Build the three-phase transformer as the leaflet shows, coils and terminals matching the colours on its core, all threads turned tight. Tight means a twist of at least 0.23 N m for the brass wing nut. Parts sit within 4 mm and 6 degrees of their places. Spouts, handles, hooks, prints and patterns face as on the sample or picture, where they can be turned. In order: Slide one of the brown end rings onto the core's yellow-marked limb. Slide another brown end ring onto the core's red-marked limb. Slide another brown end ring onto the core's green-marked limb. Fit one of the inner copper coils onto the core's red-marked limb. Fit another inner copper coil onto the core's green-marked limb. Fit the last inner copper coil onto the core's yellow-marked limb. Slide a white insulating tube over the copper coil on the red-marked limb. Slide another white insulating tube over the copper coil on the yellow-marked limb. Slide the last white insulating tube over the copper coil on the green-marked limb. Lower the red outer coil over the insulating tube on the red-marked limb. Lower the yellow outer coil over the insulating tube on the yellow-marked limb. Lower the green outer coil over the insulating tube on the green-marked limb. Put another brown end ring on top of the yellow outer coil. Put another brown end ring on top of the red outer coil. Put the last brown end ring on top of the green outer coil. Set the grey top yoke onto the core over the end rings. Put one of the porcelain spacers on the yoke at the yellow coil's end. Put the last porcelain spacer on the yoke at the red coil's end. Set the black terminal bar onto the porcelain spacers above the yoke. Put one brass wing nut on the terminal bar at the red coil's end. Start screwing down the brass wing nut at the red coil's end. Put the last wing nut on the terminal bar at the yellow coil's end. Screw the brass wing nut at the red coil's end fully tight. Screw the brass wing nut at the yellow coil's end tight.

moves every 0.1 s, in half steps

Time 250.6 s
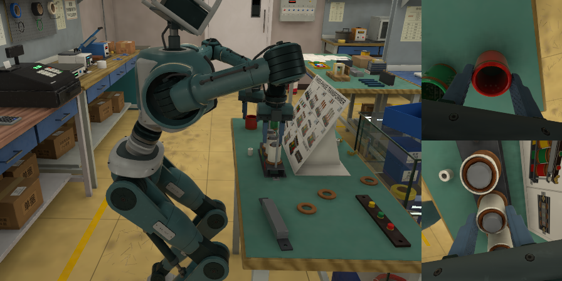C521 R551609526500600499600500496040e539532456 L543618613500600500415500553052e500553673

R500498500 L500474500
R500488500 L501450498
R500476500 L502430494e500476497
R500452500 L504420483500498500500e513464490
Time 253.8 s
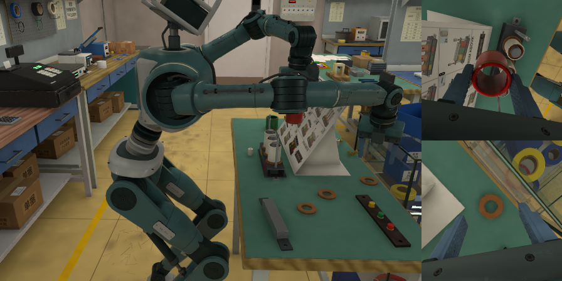C521 R621607490514596523584500447074e543549452 L564576516501600501400501503052e541519586

R500500500 L493502499
L486504498
L471506494
L460510492
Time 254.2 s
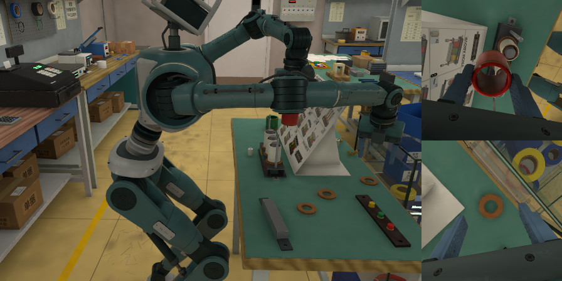C521 R621607490514596523584500447074e543549452 L559578515501600501400501503052e541519586

L454520492502500501500
L456530494e495496493
L465542494e499500492
L478550495
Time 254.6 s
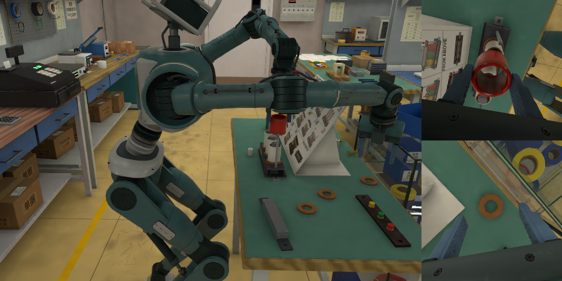C521 R621607490514596523584500447074e543549452 L551586513500600502400500503052e540518585

L491550498500500500500
L497546500
L499534502
L500528500
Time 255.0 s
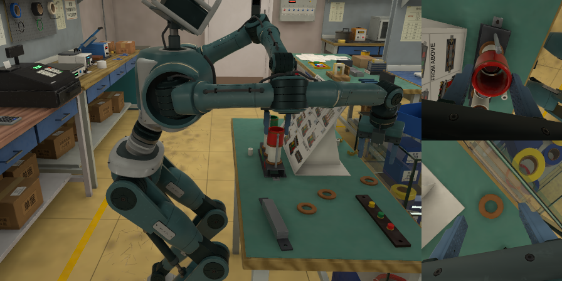C521 R621607490514596523585500447074e543549452 L550595513500600502400500503052e543522584

L500532500
L500540500e503512490
L500544500
L498540499
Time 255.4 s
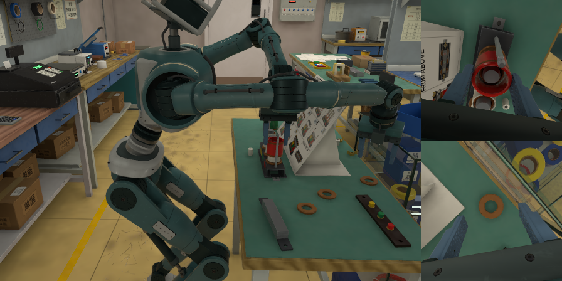C521 R621607490514596523585500447074e543549452 L551605513500600502400500503052e544525582

L498530499
L499518502
L500506500
hold
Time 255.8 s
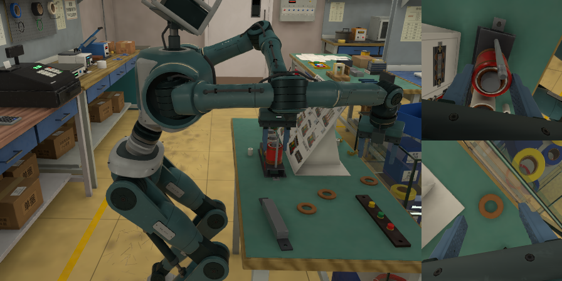C521 R621607490514596523585500447074e543549452 L550608513500600502400500503052e545528581

L500498500
hold
L500500500500500500516
R500500500500502500500
R500500500501506498500 L500498500
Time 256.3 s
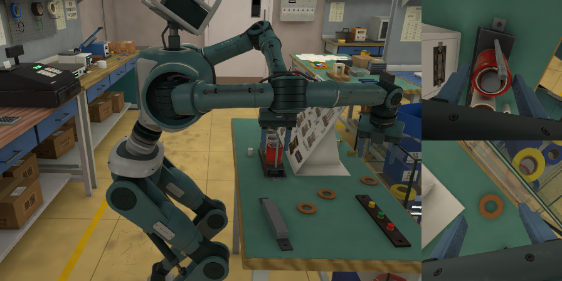C521 R621607490515596523584500446074e543549452 L551608513500600502400500503066e545528581

R497500500503512497500 L500490500
R496500499504516498500 L500478500
R493500499505522497500 L502456501
R493500502507526495500 L502436504e487468512
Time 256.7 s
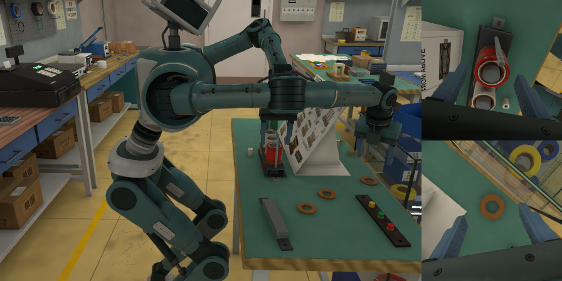C521 R620607490520595524575500434074e541548448 L551601513500600502400500503068e544526583

R492500501506530492500 L502428513e483460520
R492500501506532492500 L503428524500500500506
R492500501506530492500 L506442539
R493502499505528494500 L510460556
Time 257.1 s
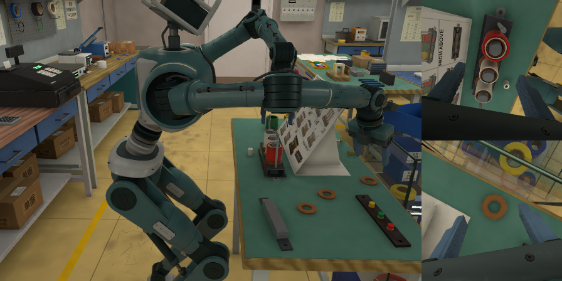C521 R618607490531593522558500419074e537545443 L551587520500600501400500503074e541518590

R494500498505524494500 L514482573
R496500499504518495500 L515500587e498492580
R496500499503514497500 L518512597e494496587
R497500500501508498500 L516516601e490504592
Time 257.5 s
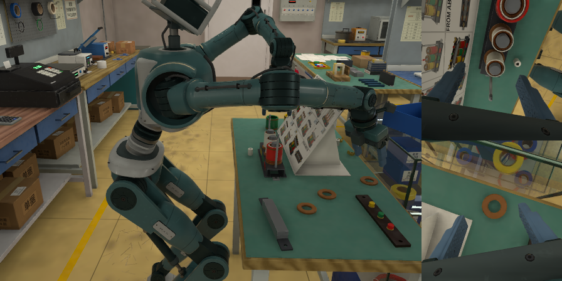C521 R617607489537591520547500412074e535543440 L554587539500600501400500503074e541517607

L518518602e488512595
L519518603e482516592
L518518605e477518591
L517518604e472522589
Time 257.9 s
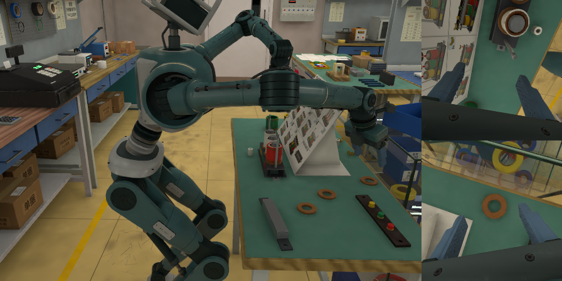C521 R617607489537591520546500411074e534543440 L558591562500600501400500503074e537520628

L518518602e467524585
L518518602e462528581
L518518605e458530577
L519518603e455530572
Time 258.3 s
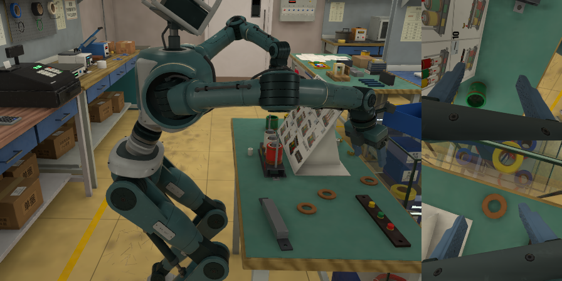C521 R617608489537591520547500412074e534544440 L561596585499600500400499503074e528526647

L525518600e458532561
L532518595e463532550
L542518589e472528536
L550516583e482524524
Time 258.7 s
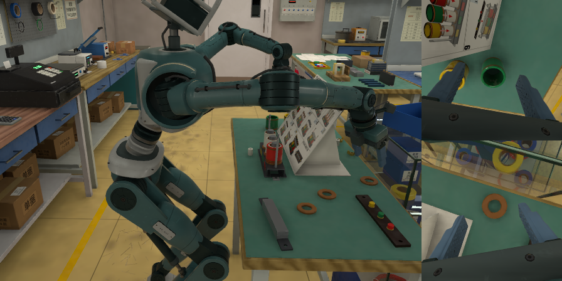C521 R617608489537591520547500412074e534544440 L569599605499600500400499504074e520533658

L560516575e494518513
L565516566
L561512552
L548510539
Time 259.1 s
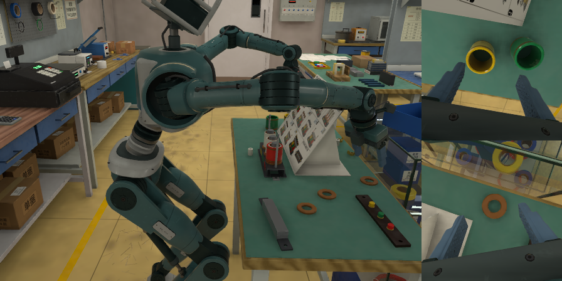C521 R617608489537591520547500411074e534543440 L582602618499600500400499504074e521537659

L535506524
L522502514
hold
L502500501
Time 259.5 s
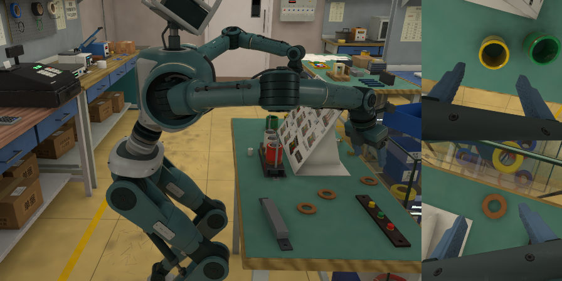C521 R617608489537591520547500412074e534543440 L586603621499600500400499504074e523538658

hold
hold
L500506497
L500516494
L498528490
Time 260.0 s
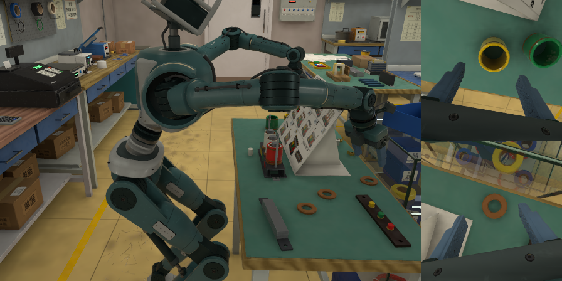C521 R617608489537591520547500412074e534543440 L586605620500600500400500503074e523539658

L496536486
L498540487e510508495
L499538492e511508493
L500534494e507512498
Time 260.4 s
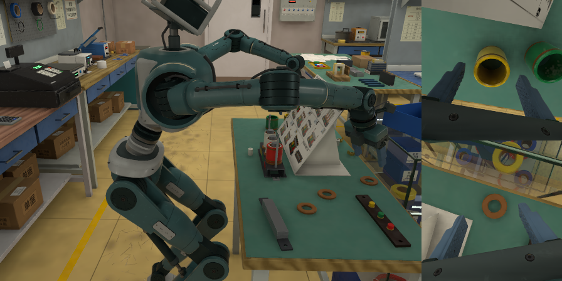C521 R617608489537591520547500412074e534543440 L585614618499600500400499503074e525541657

L500528497e503516503
L500518500e503518503
L500510500e499514504
hold
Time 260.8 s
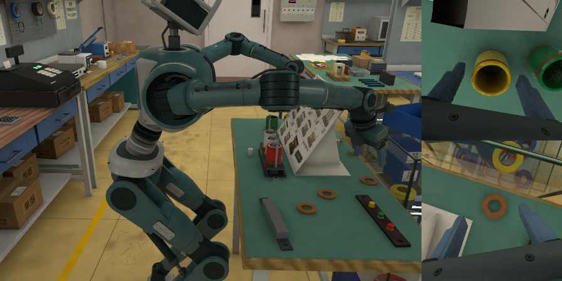C521 R617608489537591520547500412074e534543440 L585617618499600500400499503074e526544657

L500502500
hold
L500500500500500500473
hold
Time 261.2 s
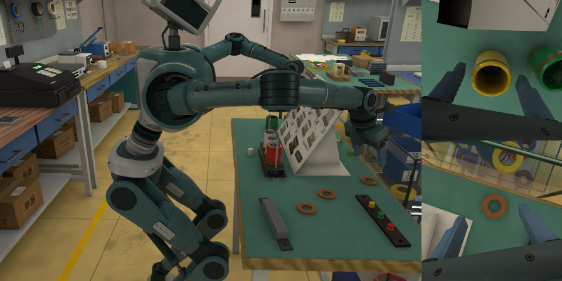C521 R617608489537591520547500412074e534543440 L585617618500600500400500503068e526544657

L500500500
hold
hold
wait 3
L500488500
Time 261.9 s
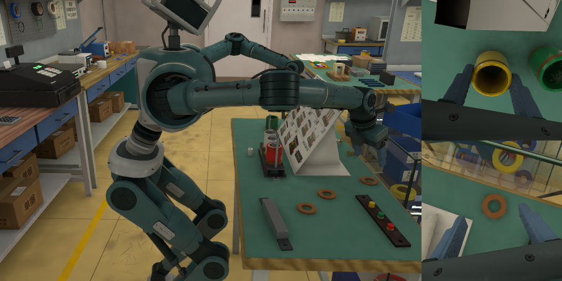C521 R617608489537591520547500412074e534543440 L585617618500600500400500503051e526544657

L500472500
L500446497
L495426493
L486416485
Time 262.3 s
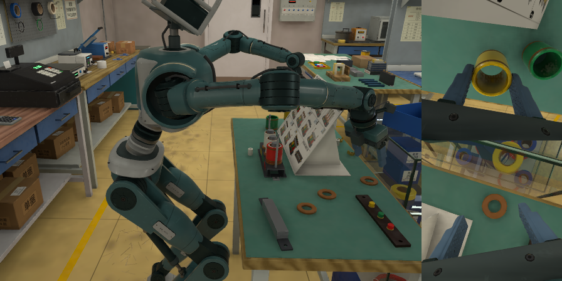C521 R617608489537591520547500412074e534543440 L585607617500600500400500504051e524541658

L474420475e484464500
L462430462
L451446450
L444460436
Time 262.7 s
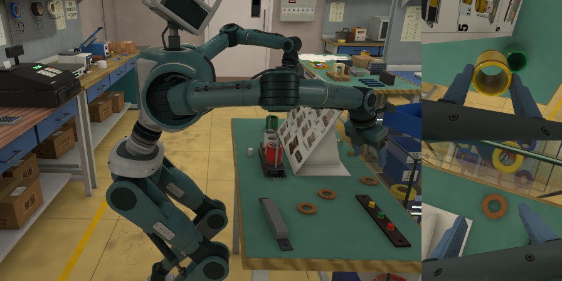C521 R617608489537591520547500412074e534543440 L577592609500600501400500504051e521535658

L442470424
L448474413e516470472
L459476407e525464458
L474476399e537464445
